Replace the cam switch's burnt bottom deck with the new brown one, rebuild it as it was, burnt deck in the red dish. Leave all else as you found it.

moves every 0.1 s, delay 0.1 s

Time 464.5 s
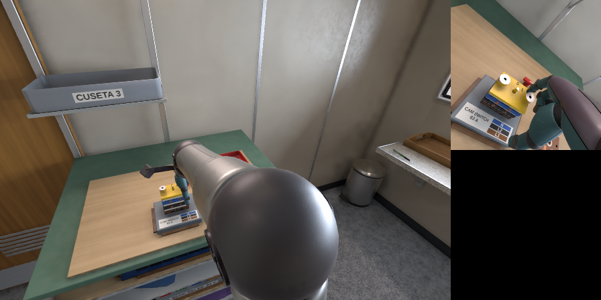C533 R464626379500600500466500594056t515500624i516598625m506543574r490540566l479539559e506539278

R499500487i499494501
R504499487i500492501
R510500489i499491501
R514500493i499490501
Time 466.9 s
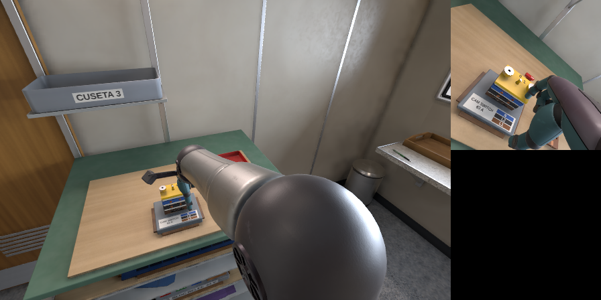C533 R468626374500600500466500594050t515500624i516588626m506543574r490540566l479539559e512538275

R507500518i499504500e485503509
R498499521i500503500
R488498523
R477496525
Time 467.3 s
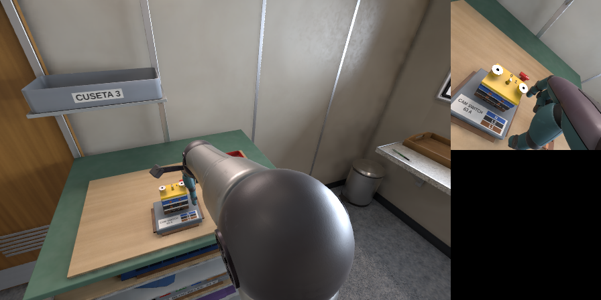C533 R469626380500600500466500594053t515500624i514593626m506543574r490540566l479539559e508539277

R474496524
R480497516
hold
hold
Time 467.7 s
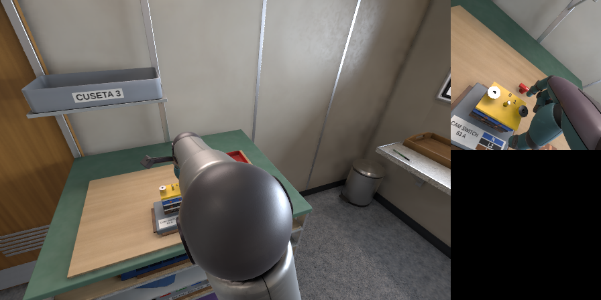C533 R462625387501600500466500594053t515500624i515593625m506543574r490540566l479539559e500542283

hold
hold
Rt500504500i500497500
Rt500512500i500489500
Rt500512500i500489500
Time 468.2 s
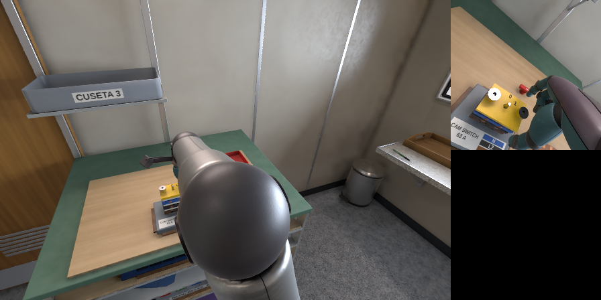C533 R462625387500600500466500594050t515502624i515592625m506543574r490540566l479539559e499542284

R501498499t500511500i500489500
Rt500510500i500489500
Rt500510500i500488500
Rt500509500i500487500
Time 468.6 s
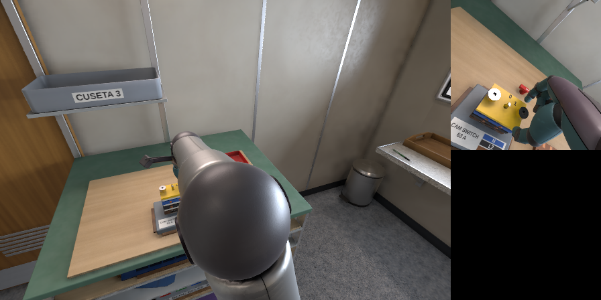C533 R461624387500600500466500594029t515516624i515577626m506543574r490540566l479539559e500542283

Rt500509500i500487500
Rt500510500i501488500
Rt500510500i500493500
Rt500501499i500496499
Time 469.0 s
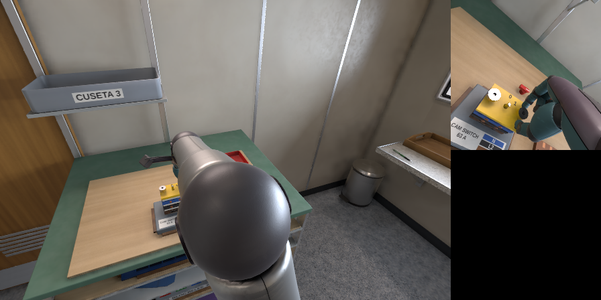C533 R461624387500600500466500594011t515528625i515563626m506543574r490540566l479539559e500542283

Rt501503498i501492497m500500499r500500499l500500499
Rt501507497i502488496m500500497r500500497l500500497
Rt501510497i502487495
R502499499t501510498i502487496m500500497r500500497
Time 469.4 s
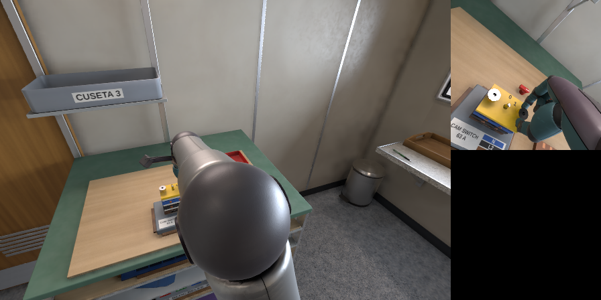C533 R461624387500600500466500594008t515529623i515561625m506543572r490540564l479539558e500542283

Rm500500497r500500497l501501498
Rm500500497l501501498
Rm500500497r500500497l501501498
R502498499m500500497r500501497l500500498
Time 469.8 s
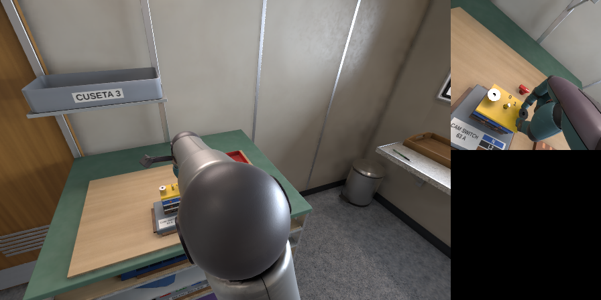C533 R461624387500600500466500594008t515530624i515561625m506544569r490540561l479540555e500542283

R502497499
R502495499m500500497r500501498l500500498
R502493499
R502490499m500500497r500501498l500501498
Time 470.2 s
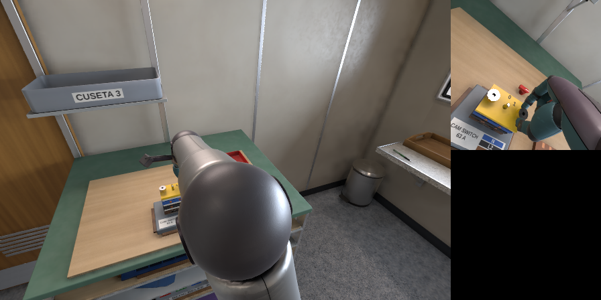C533 R462624387500600500466500594008t515530624i515561625m506544565r490541558l479540553e500542283

R501489499
hold
Rm500501499r499501499l500501499
hold
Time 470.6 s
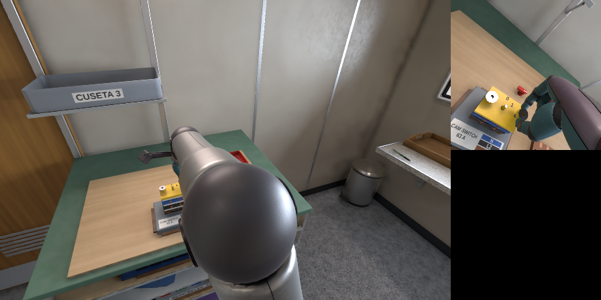C533 R461621387500600500466500594008t515529624i516560625m506544563r490542556l478541551e501541283

R502499500
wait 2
R495498508
R487497519
R477498534
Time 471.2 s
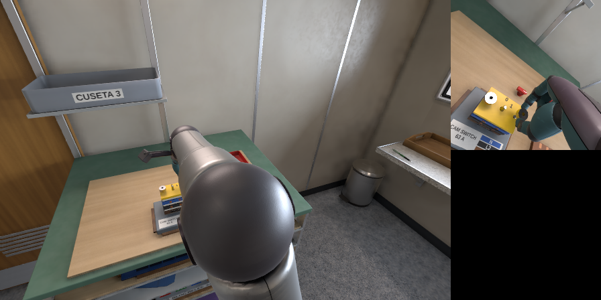C533 R461621389500600500466500594008t515529624i516560625m506545563r490542556l478542551e500542283

R471503543
R469515547
R470528544
R475541537
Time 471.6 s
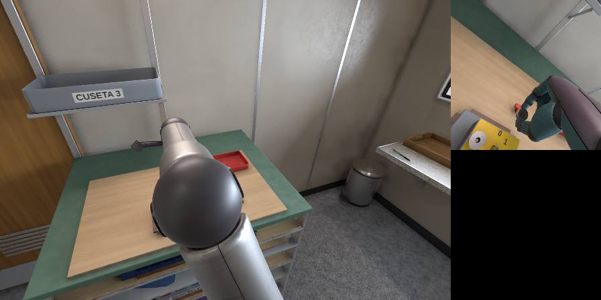C533 R451623403501600500466501594008t515529624i516560625m506545563r490542556l478542551e490548294

R480550530t502511497r500501500
R486556521e478528530
R492556514e482525524
R496547507
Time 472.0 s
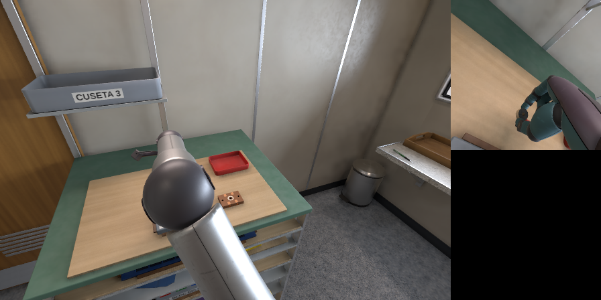C533 R444640413501600499466501594008t515529624i516560625m506545563r490543556l478542551e482558307

R500535503
R501519500
hold
R501501499
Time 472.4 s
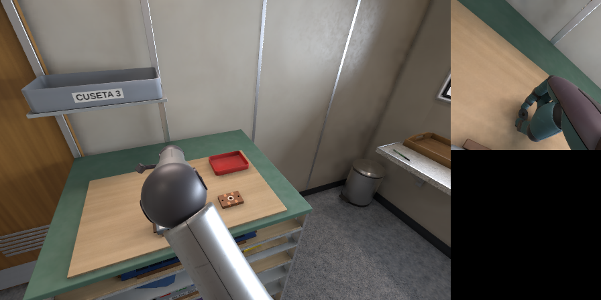C533 R443652414500600500466500594008t515529624i516560625m506545563r490543556l478542551e478563312

hold
hold
hold
Rt501508498i501492498
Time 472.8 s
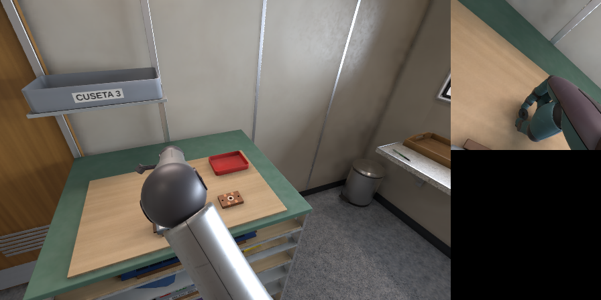C533 R443652414500600500466500594008t515529624i516560625m506545563r490543556l478542551e478563312

Rt500503499i500497499
Rt500499500i500501500
Rt500497500i500503500
Rt500495500i500505500
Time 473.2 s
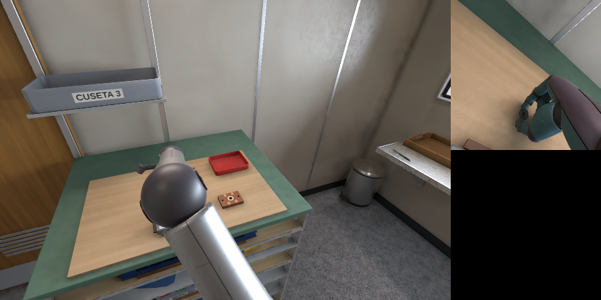C533 R443652414500600500466500594010t515528624i515562625m506545563r490543556l478542551e478563312

Rt500492500i499510500m500499505r500498504l500498504
Rt500495500m500499504r500499504l500499503
Rt500498500i500505500m500499508r500498507l501498506
Rm500500505
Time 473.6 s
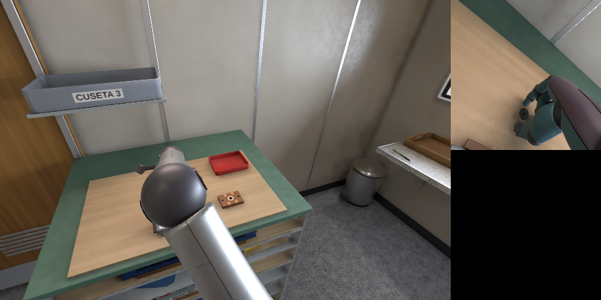C533 R443652414500600500466500594021t515521624i515571625m506544566r490542559l478541554e478563312

Rr500500504l500500503
R501497500m500500502r500500502l500500502
R501492500m500500502r500500502l500500502
R501484499m500500502
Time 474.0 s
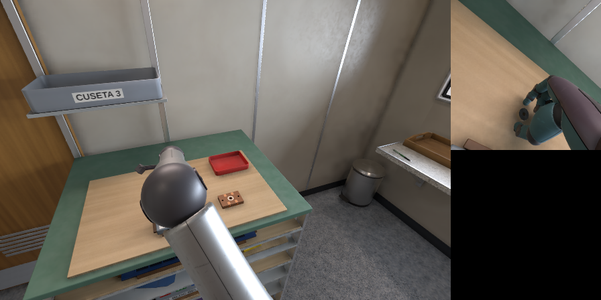C533 R443651414500600500466500594021t515522624i515571625m506543572r490541564l478540558e478563312

R501476499m500500502r500500502
R501470499m500500502
R502462496l501499501
R502454492
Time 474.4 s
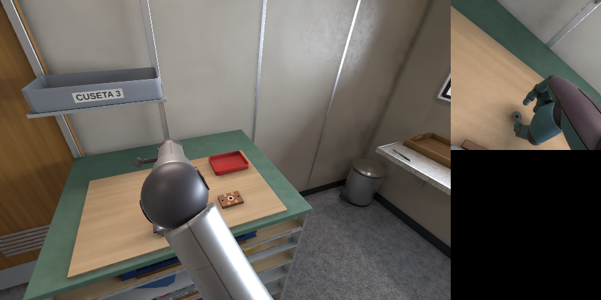C533 R443644414500600500466500594020t515522624i515571625m506543574r490541566l478540559e479561310

R503443488
R503438484
R504442472
R506453458
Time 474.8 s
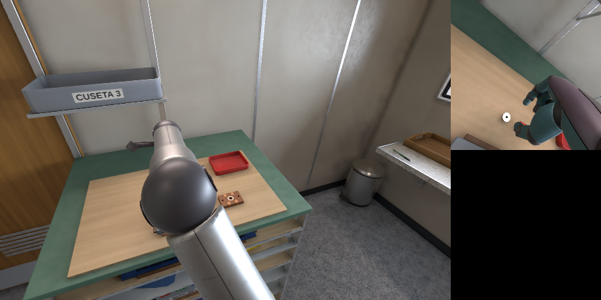C533 R444626410500600500466500594020t515522624i515571625m506543574r490541566l479539560e483556304

R507471443
R509487436e524474448
R508503440e523480454
R507515449e519486465
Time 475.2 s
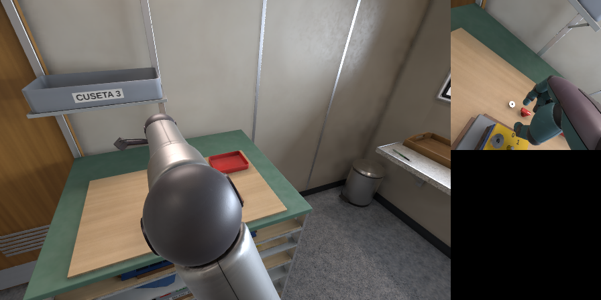C533 R446616392500600501466499594020t515522624i515571625m506543574r490541566l479539560e490546289

R505523469e509494482
R503525486
R502518497
hold
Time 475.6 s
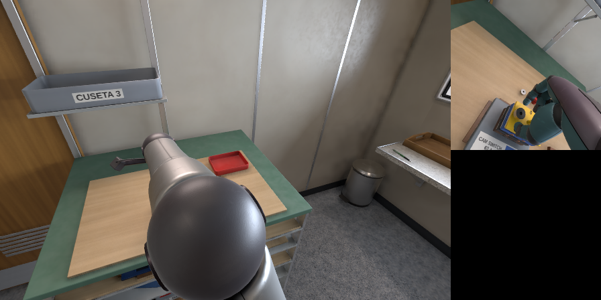C533 R447623382500600500466500594020t515522624i515571625m506543574r490541566l479539560e494543280

hold
hold
hold
R501499500500500501500t500505501i499494500
Rt500511500i500488500
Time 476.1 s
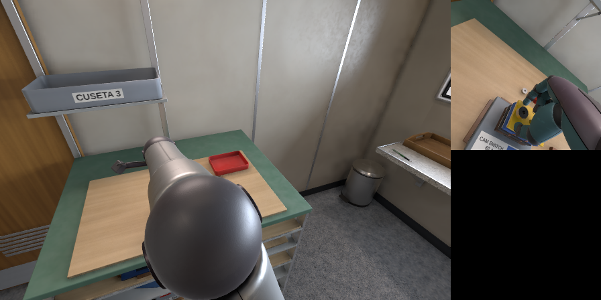C533 R447625382500600500466500594020t515522624i515571625m506543574r490541566l479539560e493543281

Rt500511500
Rt500505500i501494500
Rt500499500
Rt501504499i501493498m500500499r500500499l500500499
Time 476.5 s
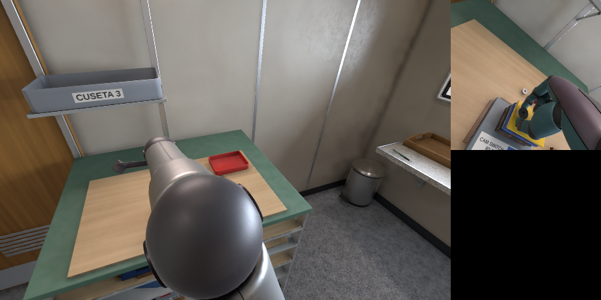C533 R447625382499600500466500594008t515530625i515562626m506543574r490541566l479539560e493543281

R501498499t501510497i501488496m500500497r500500497l500500497
R502496499t502513496i502487495l501500497
R502494499i502488496m500500497r500500497
R502493499t501513496i502487496m500500497r500500497l501501497
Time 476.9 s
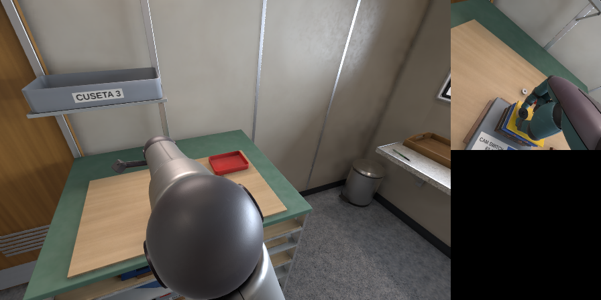C533 R447624382500600500466500594007t515530624i516561625m506544572r490541564l479539557e494543281

R501491499m500500497
R501490499m500500497r500500497
Rm500500497r500500497l500500498
hold
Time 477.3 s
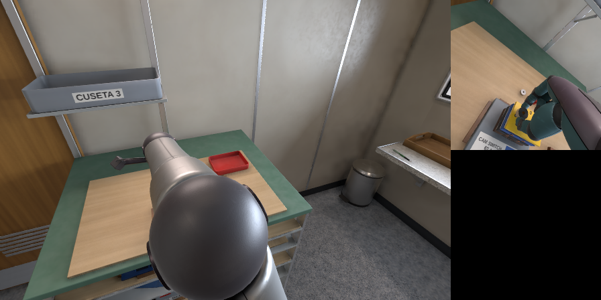C533 R447621382499600500466500594007t515531624i515561626m507544568r490541561l479540554e494543280

Ri502486496m500500497r500501497l500500498
hold
Rm500500497r500501498l500501499
hold
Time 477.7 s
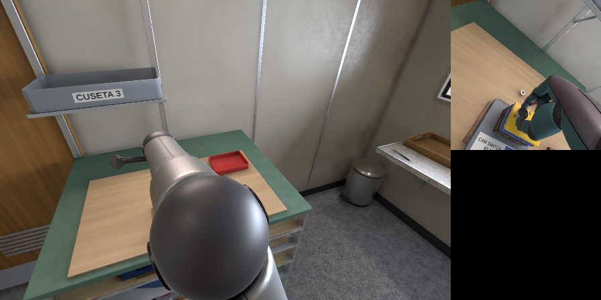C533 R447621382500600500466500594007t515531624i515561626m507544565r490541558l479540552e495543280

R498498504
R492497513m500501499r499501499l500501499
R484497526
R476500539
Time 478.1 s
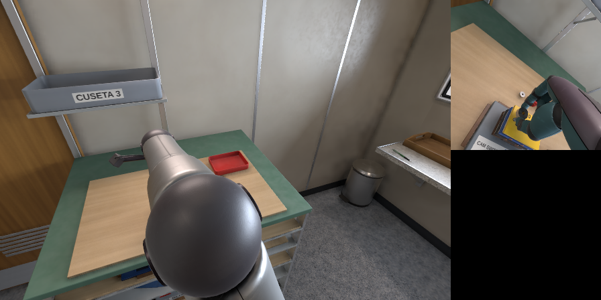C533 R445621384500600500466500594007t515531624i515561626m507544563r490542557l478541551e493543281

R472508546
R472521547
R475535541
R480547534
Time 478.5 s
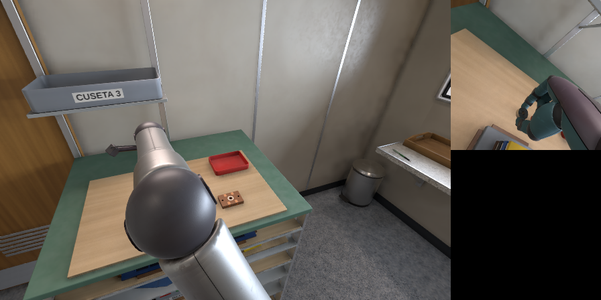C533 R436625399500600500466500594007t515531624i515561626m507545563r490542556l478541551e483551293

R485554526
R490557517
R494551510
R498541504e487517511
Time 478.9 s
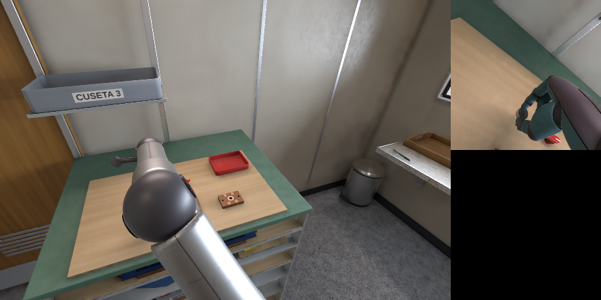C533 R430643408500600500466500594007t515531624i515561626m507545563r490542556l478541551e475561305

R500526501
R501513500
R501504499
hold
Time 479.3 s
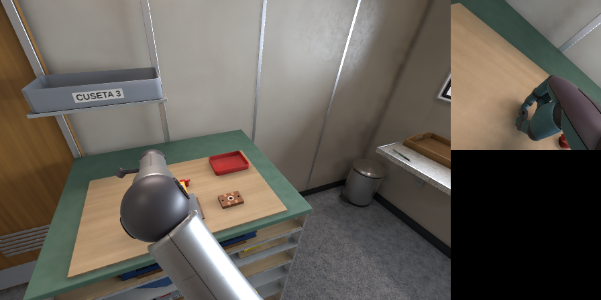C533 R429652409500600500466500594007t515531624i515561626m507545563r490542556l478541551e472566308

hold
hold
Rt500506499i501493498
Rt501500500i500499500
Rt500498500i500502500
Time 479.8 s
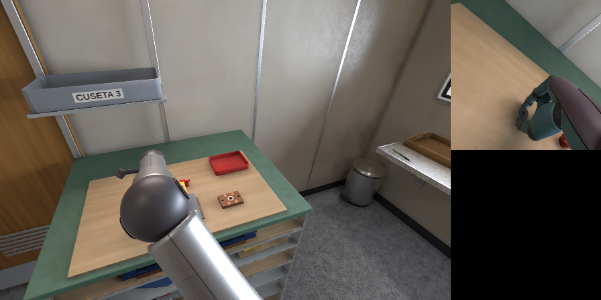C533 R429652409499600500466500594007t515530624i515561626m507545563r490542556l478541551e472566308

Rt500496500i499504500
Rt500490500i500513499m500500502r500499502l500499501
Rt500477499i500527498m500497504r500499504l501497503
Rt500483500i501529498m500499507l501498505
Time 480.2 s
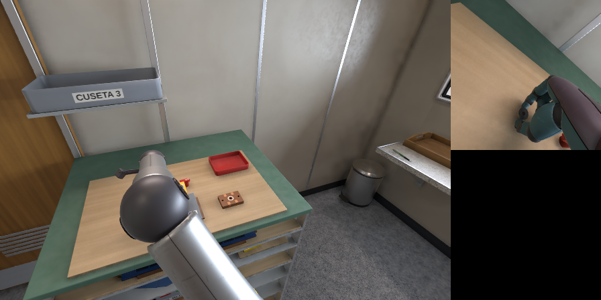C533 R429652409500600500466500594014t515526624i515565626m507545563r490542557l478541551e472566308

Rt500490500i501518498r500499507
Ri500501500m499500506
Ri499494501m499500505r500499505l500501503
hold
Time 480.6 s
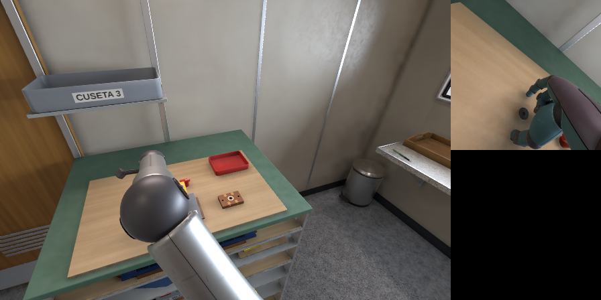C533 R429652409500600500466500594043t515509624i516591624m507543570r490540564l479539556e472566308

Ri500497501l500500502
R501494500
R501487500l500500501
R502476500500499501500l501500501
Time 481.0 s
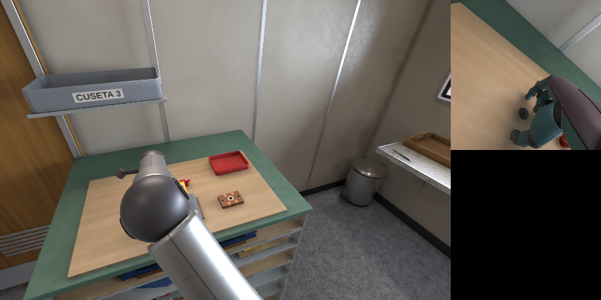C533 R429652409500600500466500594040t515509624i515585625m506543574r490540566l478539558e472566308

R502467499499497503500
R502461500498495505500
R503460500498494507500
R503467500498495506500
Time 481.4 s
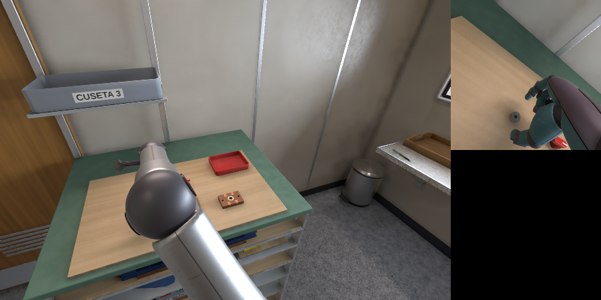C533 R429643409497600499464500593040t515509624i515585625m506543574r490540566l479539559e476562307

hold
R501492499
hold
hold
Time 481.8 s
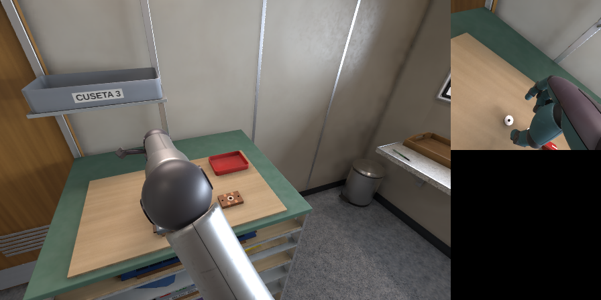C533 R430635409492600497460499592040t515509624i515585625m506543574r490540566l479539559e481559308

hold
Rt500499500i500501500m500500501
Rt500495501i501506501m500501512r500500504l500499501
Rt500487500i503514500m499511532r499502525l501497513
Rt500482499i505516500m498540547r498528550l499509538
Rt500484498i505515498m498559538r496554551l494540547
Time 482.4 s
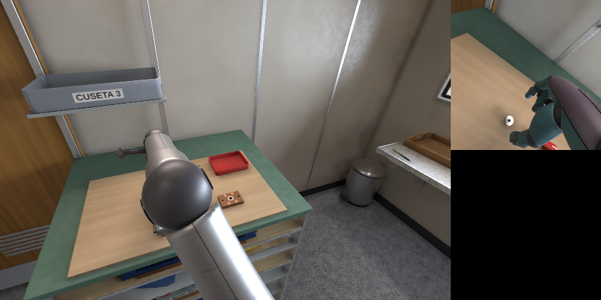C533 R430635409492600497460500592055t515501625i517594626m505547596r489539581l480536567e481559308

Rm499546519r499564529l492567528
Rt500496499m500526502r499542507l491556506
Rm500511500r501520498l498529494
Rm500507500l500509496
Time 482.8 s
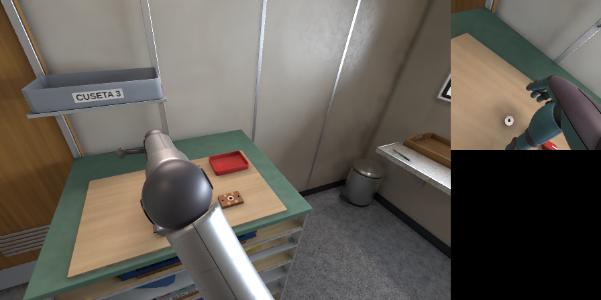C533 R430635409492600497460500592096t515488623i521606624m504599626r487601623l472596606e481559308

hold
hold
R504485496t500516501i500488501m500488499r500489500l501492504
R508470493r500488500
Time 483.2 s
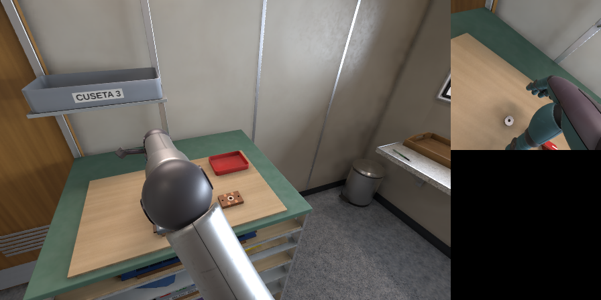C533 R430635409492600497460500592096t515488623i521606624m504606626r488606622l471604602e481559308

R515455487i500486501m500489500r500489500l501492504
R522451480i500495500m500494500r500496500l500493503
R532461471t500505500m500498500r500495500l500495502
R540476463t500501500i500498500m500496500
